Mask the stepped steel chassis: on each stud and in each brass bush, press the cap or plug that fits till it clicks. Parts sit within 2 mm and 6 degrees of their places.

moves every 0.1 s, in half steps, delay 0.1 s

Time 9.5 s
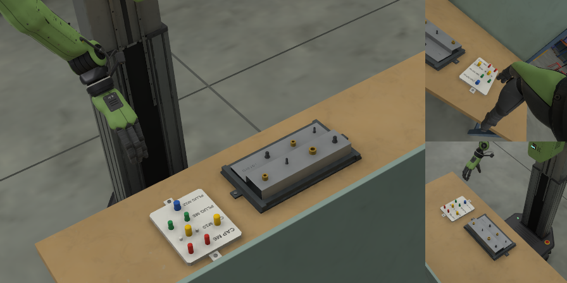C541 R427773561500600500558500419096t515488623i521606624m504606625r487607622e375663567

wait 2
Ri501500500r500489501
Ri502500500m501500500r500458494
Ri502500500m502500500r502437467
Rm502500500r503451448
Rr502479458
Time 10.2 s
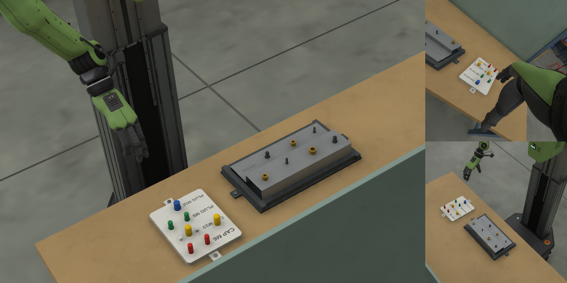C541 R427773561500600500558500419096t515488623i523605624m505606625r487576620e375663567

Rr501497480
Rr500499493
Rr500500495
B498500505
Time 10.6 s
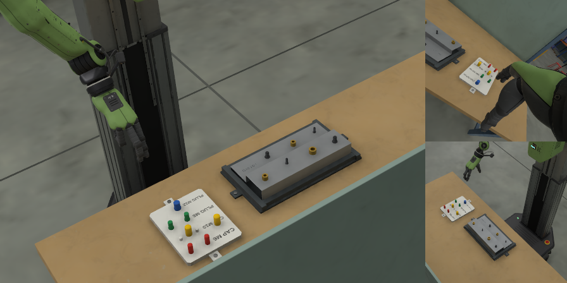C541 R427773561500600500558500419096t515488623i523606624m506606625r490540569e375663567

B494500517
B489500534
R501498503 B483499549
R503498504 B479499560
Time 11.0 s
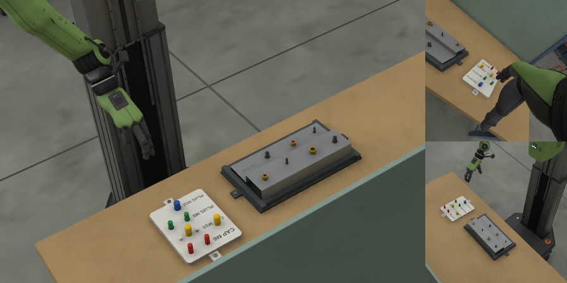C541 R431773563500600500562500422096t515488623i523606624m506606625r490540566e380663566

R503498504 B477499566
B476498568
B477499566
B480499558
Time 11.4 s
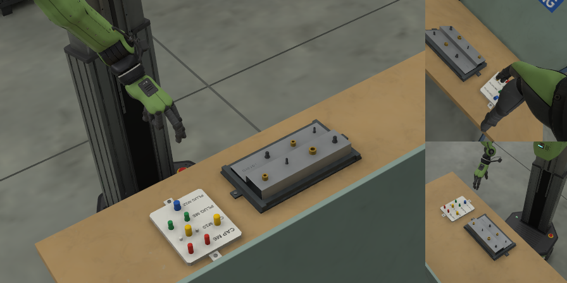C541 R448773575500600500576500436096t515488623i523606624m506606625r490540566e398662568

B484499547
B489499533
B494500515
R499502497
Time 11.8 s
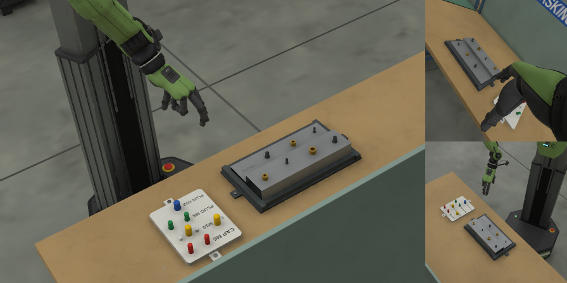C541 R459773586500600500585500447096t515488623i523606624m506606625r490540566e410662571

hold
hold
hold
hold
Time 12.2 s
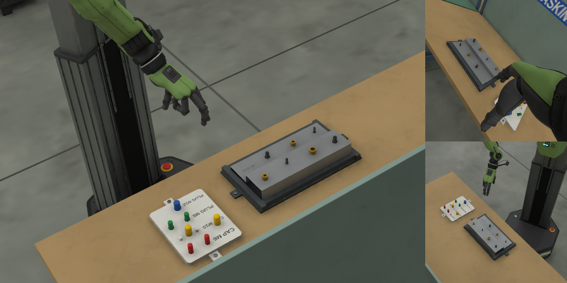C541 R459773586500600500585500448096t515488623i523606624m506606625r490540566e410663571

R498502483500502496500t500505501i500491501m500494500
R494504463501506494500t500512501i500485501m500488500
R487504451501508489500t500512501i500487500m500488500
R482502448498510486500t500513500i501489500m500488500
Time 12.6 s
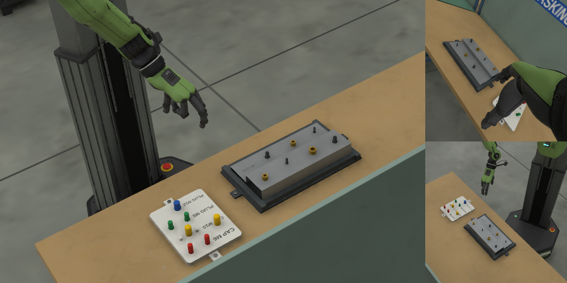C541 R459774582502600500584498446090t515494624i523596626m506600625r490540566e403665570

R478502452497510485500t500512500i501488500m500488500
R477504457495510484500t500513500i500487500m500488500
R480506460493510483500t500512500i500488500m500488500
R484508462491512482500t500511500i500488500m500488500
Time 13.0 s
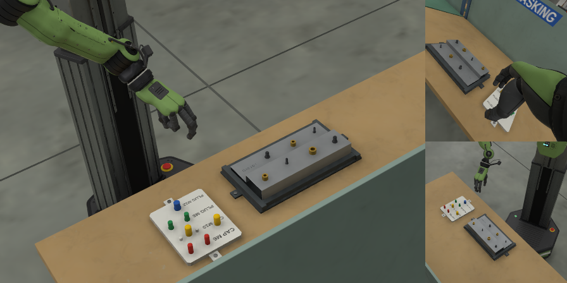C541 R455775571514599498579488440058t515510624i524580625m506584625r490540566e377679570

R488510462491512482500t500510500i500489500m500488500
R493512465490514484500t500509500i500495500m500489500
R501514464488516485500t500508500i500497500m500495500
R510516464488518485500t500503500m500497500
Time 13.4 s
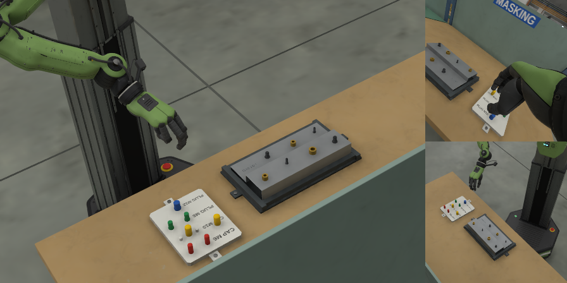C541 R452777563526596490571474434031t515523624i524567625m506569626r490540566e357702579

R517518459489520487500t500500499
R527522453489522490500t500504499i499497499m500496499r500500499
R538526443492526494500t500502500i500499500m500499500r500501500
R551528432495530497500t500505499i500498499m500498499r500500499
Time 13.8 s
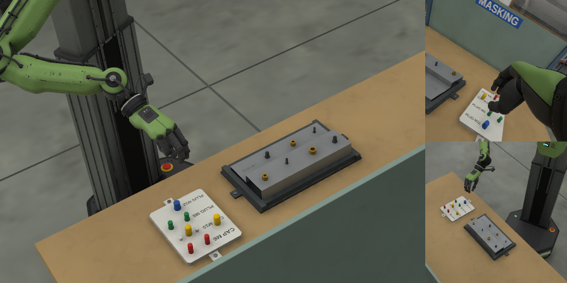C541 R455780553532592477558462428024t515527624i524565625m506566625r490540566e353733594

R556526419501532503500t501509498i500496499m500496498r500500497
R552524410507532508500t500499500i500501500m500501500r500500501
R536522408511532513500t500496501i500503501
R520522414515532515500r500500502
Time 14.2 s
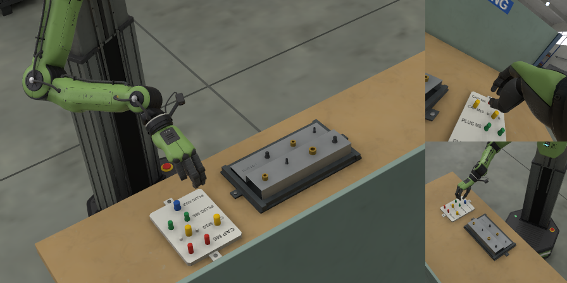C541 R466787537524593471540464416014t516533623i524562624m506562624r490540564e377757603

R508524423519530515500
R502528436520528513500
R499528450521526511500
R500526462522522509500
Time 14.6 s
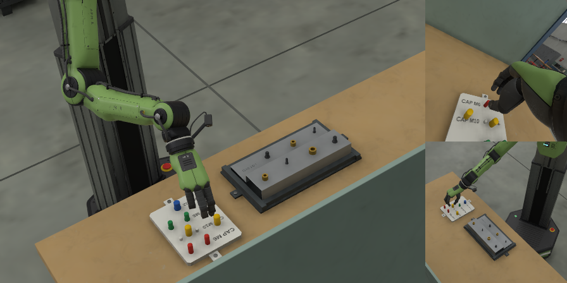C541 R470794522509598482524480405023t515528624i524566625m506565625r490540566e400758598

R500522475519518507500
R498520483515514506500
R496516491511510506500
R497512496509506505500
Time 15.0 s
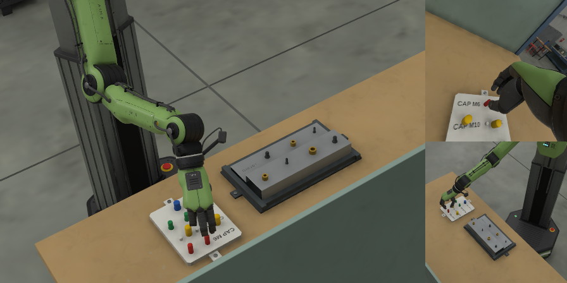C541 R470799517502600494512494401023t515528624i524566625m506565625r490540566e412753595

R498508499
hold
hold
R498498499500502500500
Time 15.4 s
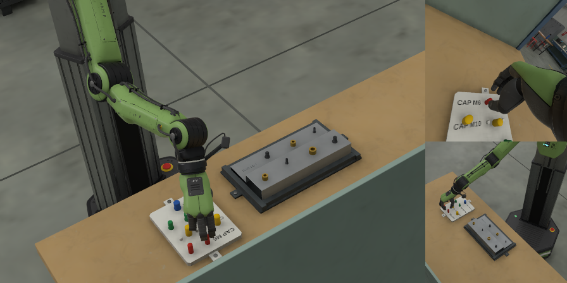C541 R470802516500600500509500400023t515528624i524566625m506565625r490540566e415752594

hold
R500502500500500500500
R499512502500498500500t500504499i500498499m500498499r500500499
R495522504t500502500i500498500m500499500r501500500
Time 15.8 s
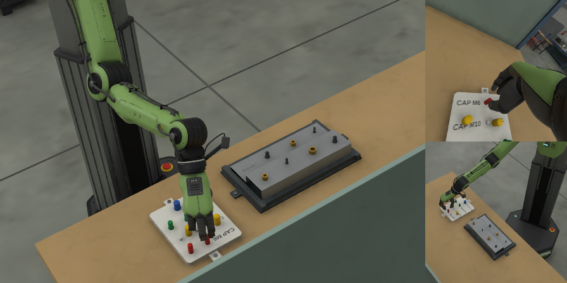C541 R470802516500600500508500400023t515528624i524566625m506565625r490540566e415752594

R496528503500496500500t500505499i500497499m500498499r500500499
R499528502t501510498i499495499m500496499r500500497
R502522501500496500500t500499501i500500501m500500501r499500500
R502514501t500501500i500499500m500499500r500500501
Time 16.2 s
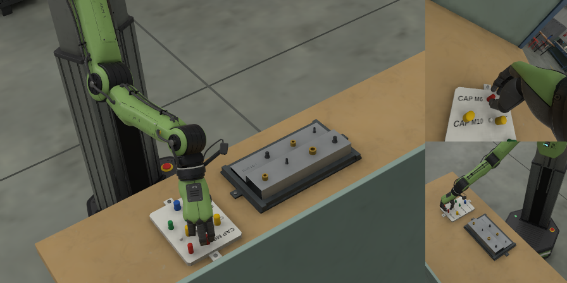C541 R469807516500600500510500401014t516534623i523562624m506563624r490540565e415753595

R500506500t499494502i501502501m500502501r500500502
hold
hold
Ri500501500
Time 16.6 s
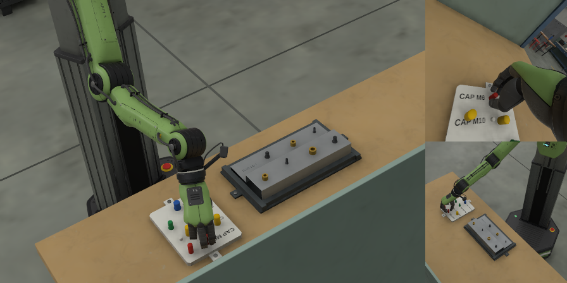C541 R469809516500600500511500401018t515530625i524563626m506564625r490540566e416753595

Rt500506500i500495500m500496500
Rt500507500i500494500
Rt500507500i500494500m500495500
Rt500506500i500494500m500495500
Rt500506500i500494500m500495500
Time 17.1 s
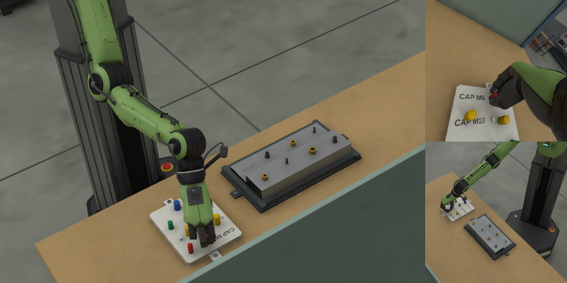C541 R469809516500600500511500401009t515535625i524559626m506560625r490540566e415753595

Rt500501499i499499499m500495500
Rt501509497i498496498m500497498
Rt502516494i498493497m500495497r500500497
R500498500t502521492i498490497m500493496
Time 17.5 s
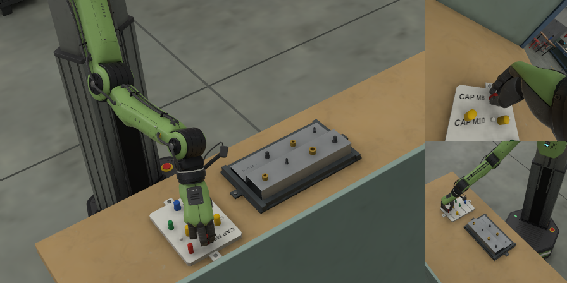C541 R469809516500600500511500401005t515536625i524556626m506556626r490540566e415753595

R500486500500502500500r500500497
R501470503500504500500t502518493i498490496r500500497
R510458512m499492496
R522454527500498500500r500500497
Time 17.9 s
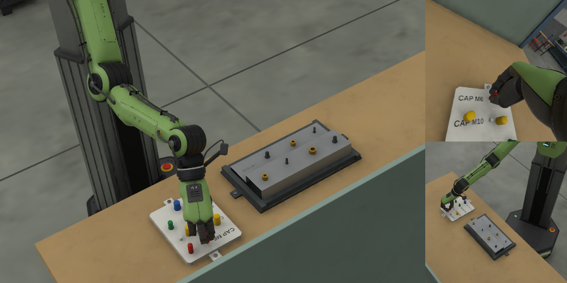C541 R469806516500600500510500400002t515539624i524555626m506557625r490540562e415753594

R540458548500486500500
R555468567500476500500i497492497r500501497
R563478578500470500500
R570484582500466500500
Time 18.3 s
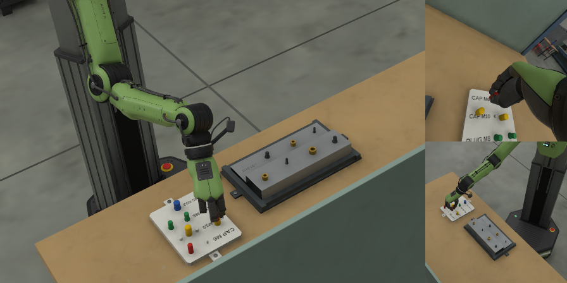C541 R477797526500600500519500402001t515540624i524554625m506557625r490541559e415756598

R573490585500464500500r500501498
R575492586502462501500
R574494588502462501500
R576494589501462498500
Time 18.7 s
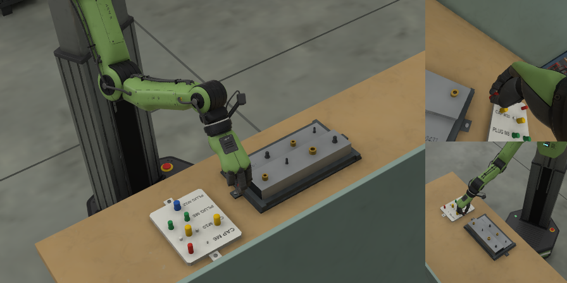C541 R490794542500600500541500409001t515540624i524555626m506557625r490542557e420761607

R574498588501462498500
R575498586500462500500
R574498588500462500500
R574500588500462500500
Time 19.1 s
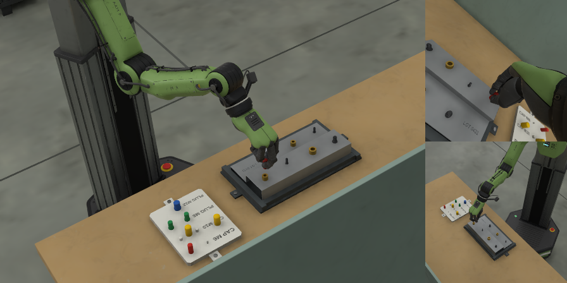C541 R507793563500600500568500427001t515540624i524555626m506557625r490542556e429763617

R574502588500464500500
R574500588501464498500
R573500590500464500500t501516494m500491496r500501500
R571504589502466501500
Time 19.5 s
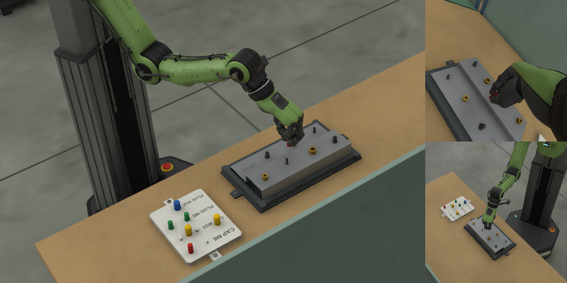C541 R523793581500600500586500449001t515540624i524555626m506557625r490542556e440763628

R565504579500470500500
R555506567500474500500
R541508551501482498500
R527510534501488498500
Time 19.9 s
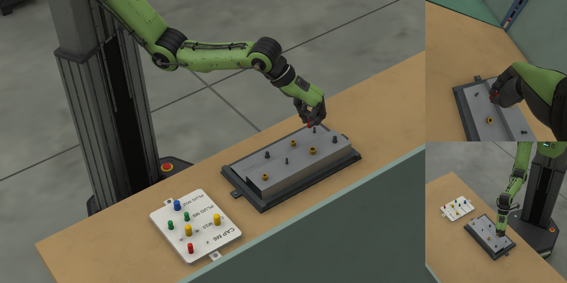C541 R536794596500600500595500468001t515540624i524555626m506557625r490543556e450759636

R513506518
hold
R501500503
hold
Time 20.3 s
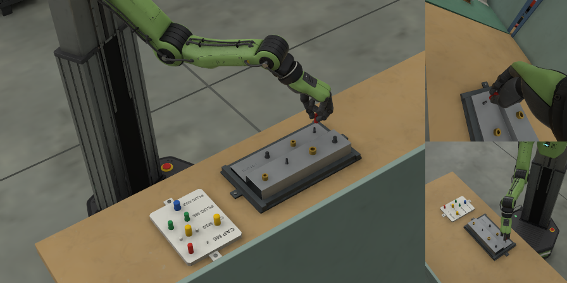C541 R541796603500600500597500476001t514540624i524555626m506557625r490543556e452757638

hold
hold
R495510502
R491520504
R494524503
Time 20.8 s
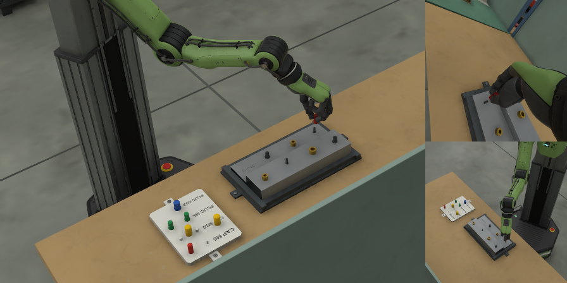C541 R540797603500600500597500475001t514540624i524555626m506557625r490543556e451758638

R499520502
R500520500
R500518500
hold
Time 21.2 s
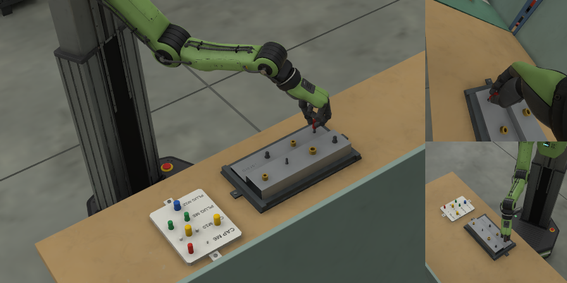C541 R540801603500600500597500475001t514540624i524555626m506557625r490543556e450759638

hold
R500500500
hold
R500502500
R500510500500502500500
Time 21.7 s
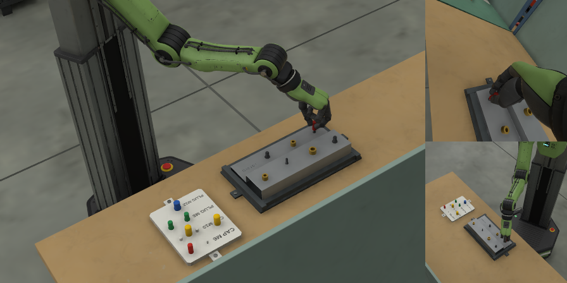C541 R540803603500600500597500475001t514540624i524555626m506557625r490543556e450759638

R499516502
R499516502m500490495
R500512500
R499514502
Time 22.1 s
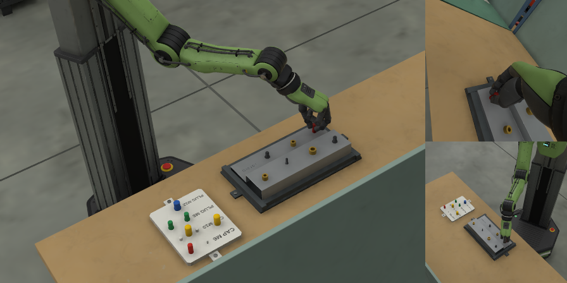C541 R540805603501600500597499475001t514539624i524554626m506557625r490543556e450759638

R499516502
R499516502
hold
R499508502
R499502502
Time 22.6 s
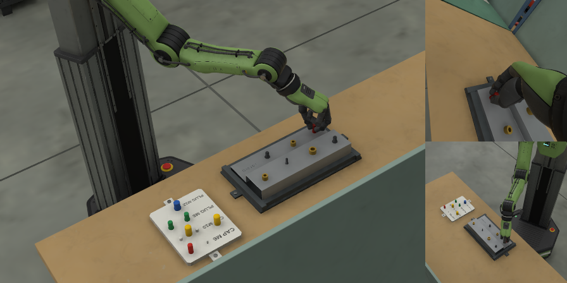C541 R540805603501600499597499474001t514539624i524554625m506556625r490543556e450759638

R499498502
R499494502
R499494502
hold
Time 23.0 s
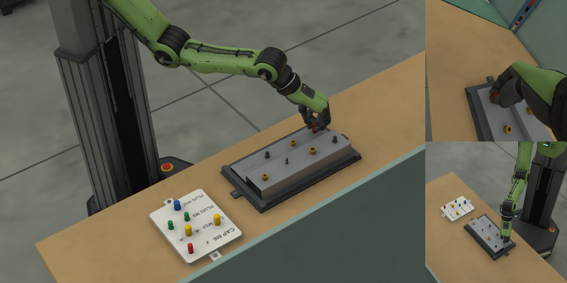C541 R540805603500600500597500475002t514539624i524554625m506557625r490543556e450759638

hold
R501498503t501508497i499496498m500495497
R501500503t500499500i500499500m500499500
Rt500498500i500501500m500502500
R499496502t500498500i500503500m500503500
R500484500t500497500i500504500m500504500
R496472498t500493500i501509500m500507500r500499502
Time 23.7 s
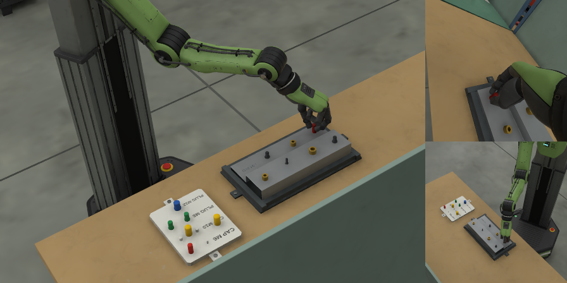C541 R540805603500600500597500475006t514537624i524556626m506559626r490543556e450759639

R478470482500506500500t501492500i499509500m500508500r500498506
R454478463500514500500i499506500m500504500r500497507
R434486445500522500500r500498506
R422494437502528501500m500499500r500500504
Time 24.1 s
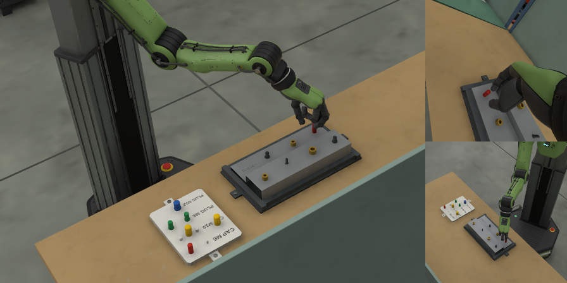C541 R536799601500600500596500472021t515530624i524565626m506567626r490541560e447761637

R416498432502532501500t500499500r500500503
R415500429500534500500
R413502428500536500500
R413502428499536502500
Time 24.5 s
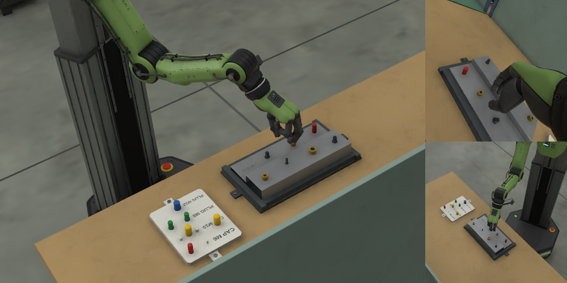C541 R519798587500600500587500451023t515528624i523566626m506566626r490540566e434767631

R413502428499536502500
R415504429500538500500
R416504432500538500500
R418504432499538502500
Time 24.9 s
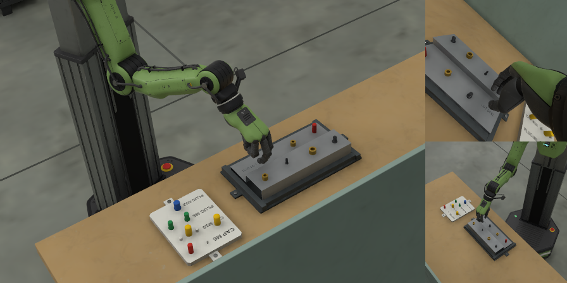C541 R499799570501600500568500427023t515528624i523566626m506566626r490540566e419769623

R420504433499538502500
R423504435499538502500
R424504438500538500500
R425504441500538500500
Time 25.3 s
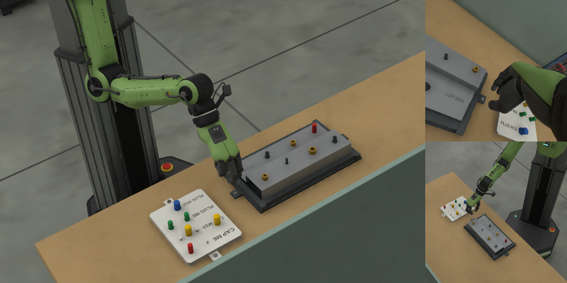C541 R482800556500600500544500410023t515528624i523566626m506566626r490540566e407767614

R428504442499538502500
R432504444499536502500
R440506451499534502500
R450506458500530500500
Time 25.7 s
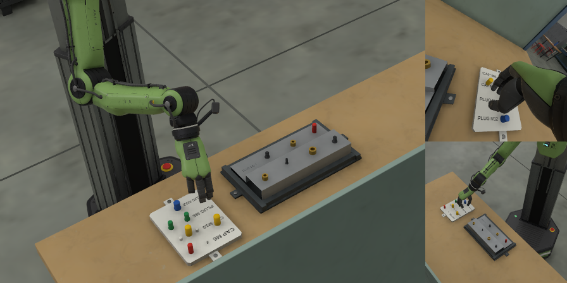C541 R466801543500600500517500401023t515528624i523566626m506566626r490540566e399763606

R462508469500522500500
R473508479499514502500
R485506490
hold
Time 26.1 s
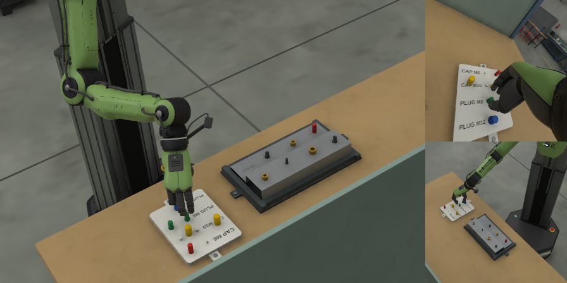C541 R458803536500600500500500400023t515528624i523566626m506566626r490540566e396761603

hold
hold
R499510502500498500500t500503499i500497499m500498499
R499522502500494500500t501508498i500495498m500495498r500500498
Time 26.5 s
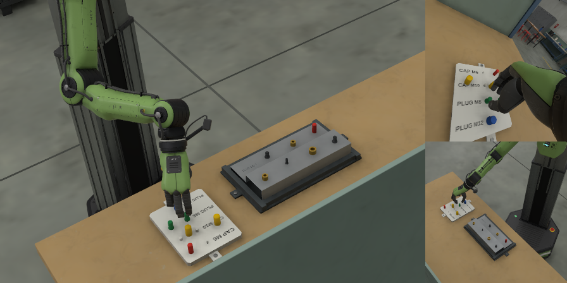C541 R457803536500600500499500400023t515528624i523566626m506566626r490540566e395760602

R499528502500492500500t500503499i500498499m500498499r500501500
R500528500500492500500t501507498i500497499m500497499r500501498
R500522500t501511497i499495499m500495498r500500497
R502514501500496500500t501512497i499494499r500500497
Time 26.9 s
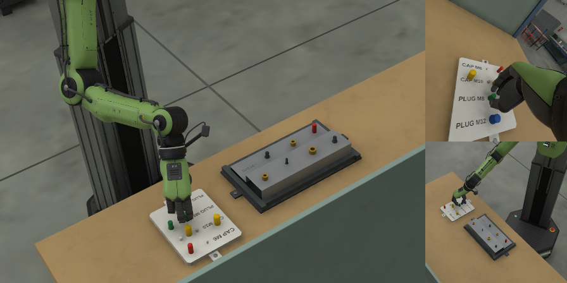C541 R457809536500600500504500400012t516535622i523561624m506562624r490541564e395761604

Rm500496499r500500497
R499504502t499488504i501506502m500505503r500500504
Rt498485504i501507502m501506503
Rt498485503m501506503
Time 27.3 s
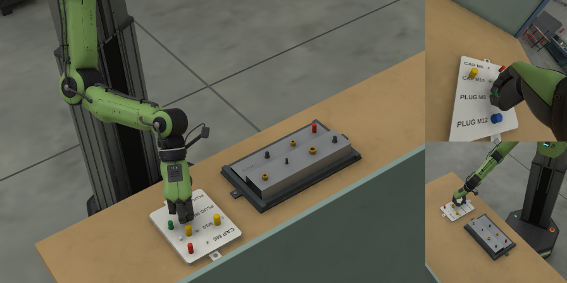C541 R457810536500600500506500400012t516535624i523562625m506562625r490540564e395762604

Rt500504500i500496500m500496500r500500501
Rt501509499
Rt501510499i500493499m500493499
Rt500506500i500494500m500494500
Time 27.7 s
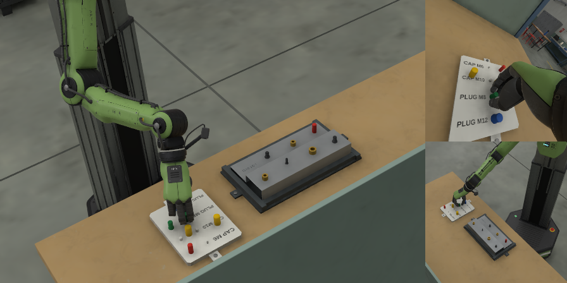C541 R457810536500600500506500400012t515534625i524560626m506560625r490540566e395762604

Rt500504500i500495500m500495500
Rt499500500i500495500m500495500
Rt500504498i499498499m500498499
R500500500t501511496i499496498m499496497r500500498
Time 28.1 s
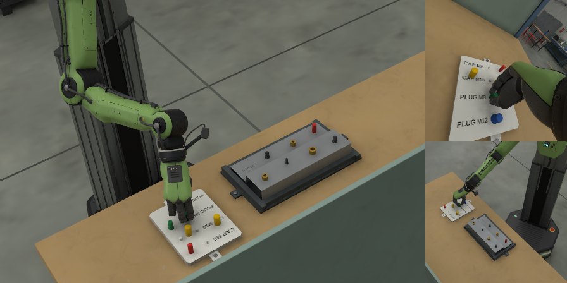C541 R457810536500600500506500400005t515536625i524555626m507556626r490540566e395762604

Rt502518493i498494497m499494496r500500497
Rt502517494i498493497m499492496r500500497
R500496500t501513495m500494497r500500497
R500484500500504500500t501509497i499494498m500495498r500500497
